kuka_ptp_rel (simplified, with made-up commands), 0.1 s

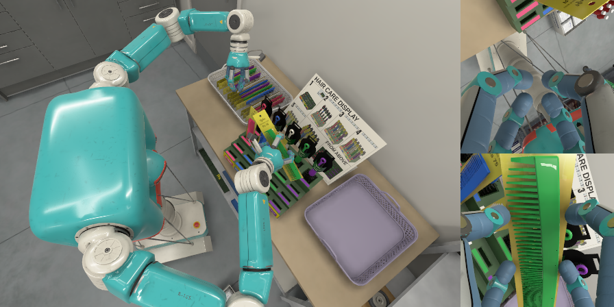R joints 78 55 -63 116 52 -48 129, 529 -51 348, 64 59 -50, 73 -66 16, 62, tips 0 -38 122, 39 0 123, 0 38 122, -38 0 122. L joints 76 65 -50 91 -61 93 1, 461 229 350, -12 -47 -87, 70 -66 26, 16, tips 0 15 123, 14 0 123, 0 -15 123, -15 0 123. Torso joints 504. Base. Camera 276 -353 981, 14 44 -89, 97 -23 4

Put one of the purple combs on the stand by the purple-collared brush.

R: PTP_REL {A1 -6.02, A2 -2.17, A3 3.10, A4 0.77, A5 -8.29, A6 -1.47, A7 8.64}
R: GRIP(47.9)
L: PTP_REL {A1 -1.13, A2 0.55, A3 -1.46, A4 -0.85, A5 -2.73, A6 0.04, A7 -1.00}
L: GRIP(16.8)
